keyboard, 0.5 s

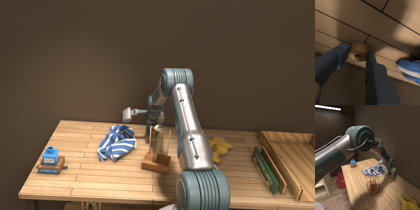R 22 830 1392, -8 89 45, -98 0 -18, 41. Base. Camera 853, 4 44 90, 100 -8 0

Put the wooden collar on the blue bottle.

> a6 r55 s5 q1 x10
